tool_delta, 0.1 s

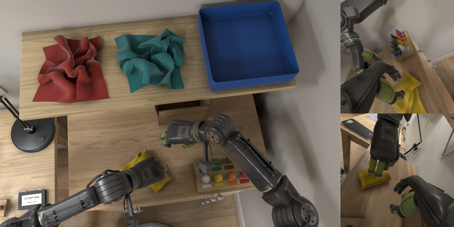R 34 945 215, 0 100 1, -98 0 18, 36, tips 15 21 124, 24 72 125, 7 72 125, -10 40 66, -21 39 59. L -45 961 112, -3 99 13, -92 2 -39, 35, tips 15 -22 125, 24 -72 125, 6 -71 126, -10 -40 66, -22 -39 60. Base. Camera 1044, 1 95 32, 100 -1 0

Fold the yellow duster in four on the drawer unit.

R500500500500500500499t500500500i500500500m500500500r500500500l500500500 L499517494498504485501t500500500i500500500m500499500r500500500l500500500 B500500500
